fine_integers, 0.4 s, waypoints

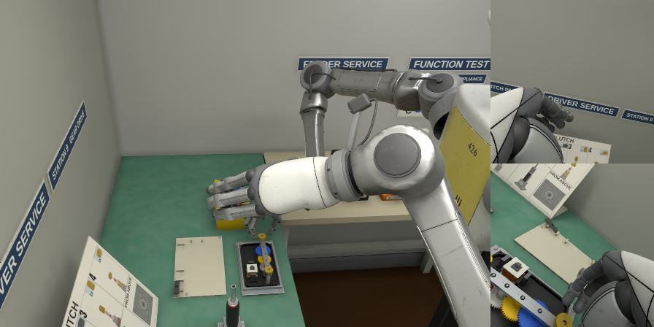R 535 -172 883, 4 0 -100, 98 19 4, 31, tips 15 27 134, 26 74 136, 7 74 135, -11 44 71. L 586 265 1394, 34 -66 -67, -90 -43 -3, 104, tips 9 10 133, 25 -112 135, 7 -113 135, -11 -113 131. Camera 600 762 1776, 0 -83 -56, -100 -2 4
53470,-17213,88273,19829,23946,373,3101,1471,2695,13380,2618,7410,13561,652,7422,13525,-1068,4357,7115,58610,26517,139426,21491,-13699,9806,10370,877,987,13310,2492,-11248,13484,651,-11252,13532,-1136,-11313,13132

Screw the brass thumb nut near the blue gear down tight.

53488,-17310,88295,6481,30621,540,3063,1441,2676,13383,2616,7406,13562,648,7356,13520,-1066,4368,7083,58652,26486,139412,21500,-13707,9809,10370,877,986,13311,2493,-11248,13484,651,-11251,13532,-1136,-11313,13132
